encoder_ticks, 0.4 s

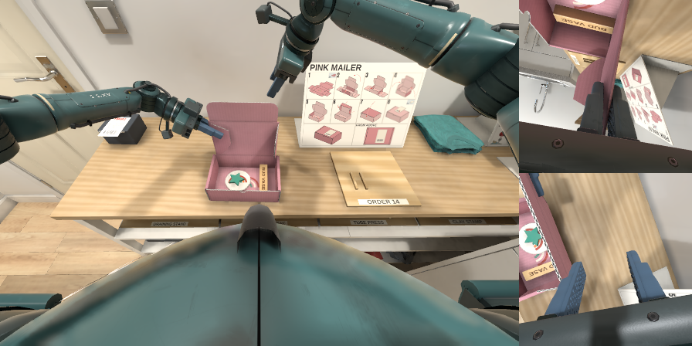R joints 95 24 -84 78 89 -71 -29, 597 -39 1114, 32 33 -89, 94 -16 28, 48. L joints 85 39 -107 66 -22 60 -95, 550 121 988, -6 -84 -54, 100 -7 -1, 7. Torso joints 453. Base. Head 0 53. Camera 104 -1 1372, 60 0 -80, 0 -100 0
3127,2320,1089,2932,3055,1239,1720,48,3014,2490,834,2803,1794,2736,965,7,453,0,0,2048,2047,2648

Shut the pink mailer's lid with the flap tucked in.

3161,2107,1010,2809,3026,1139,1786,51,3002,2474,781,2762,1918,2754,1328,22,452,0,0,2048,2046,2648
